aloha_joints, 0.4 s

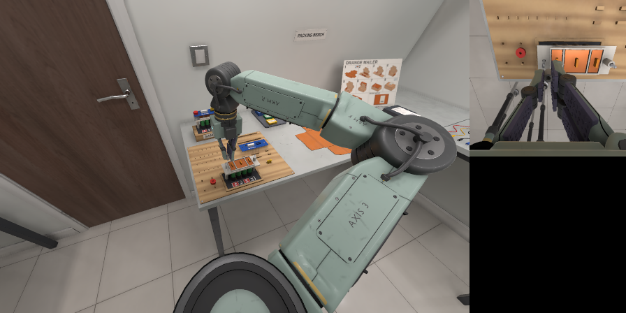R joints 53 111 -74 114 -65 95 40, 636 61 142, 1 0 -100, 42 -91 1, 9. Torso joints 591. Base. Head 4 44. Camera 238 6 518, 72 5 -70, 7 -100 0
[0.932, 1.933, -1.294, 1.989, -1.134, 1.660, 0.690, 0.07, 0.591, 0.000, 0.000, 0.000, 0.075, 0.770]

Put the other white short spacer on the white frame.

[0.928, 1.936, -1.289, 1.999, -1.124, 1.656, 0.706, 0.00, 0.591, 0.000, 0.000, 0.000, 0.072, 0.770]
